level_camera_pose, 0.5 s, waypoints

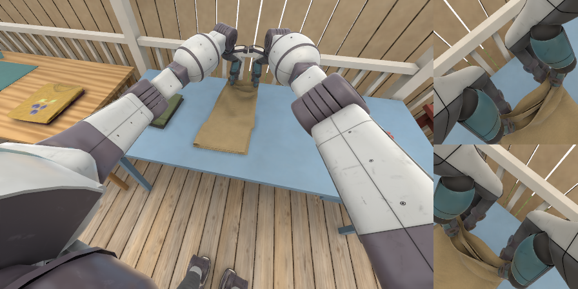R 208 535 788, -7 98 -21, 0 21 98, 0, tips 20 41 152, 30 56 153, 7 58 153. L 93 536 809, -3 98 -21, -41 -20 -89, 0, tips 22 -40 153, 30 -60 154, 4 -58 153. Base. Head 22 55. Camera 1508, 0 82 57, 100 0 0
R552634447493598479500521598000t500500500i500500500m500500500 L523634452497598479459480411000t500500500i500500500m500500500 B500500500 E500500

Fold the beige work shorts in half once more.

R550627434494599487501514599000t506532487i498481490m500492495 L520628439499599485459486410000t504463485i498523488m503509494
